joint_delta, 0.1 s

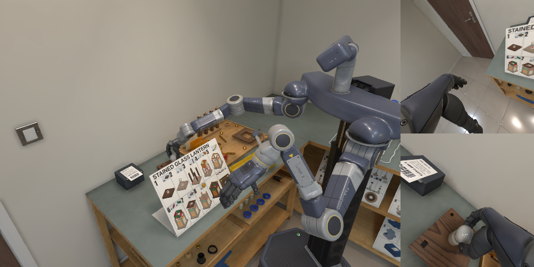R joints 41 80 -103 43 55 -59 75, 657 -467 95, 0 0 -100, 56 -83 0, 36, tips 15 20 124, 23 72 125, 7 71 125, -10 41 58, -21 40 53. L joints 28 69 -32 98 36 -116 25, 535 210 362, 0 0 -100, -100 0 0, 96, tips 15 12 123, 21 -106 124, 4 -106 125, -13 -107 122, -28 -104 102. Torso joints 578. Base. Camera 800 796 963, -21 -84 -49, -96 26 -4

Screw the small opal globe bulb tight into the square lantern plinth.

R436493518417494419600485t502512498i499495499m500496499r500501498l500501499 B500500500
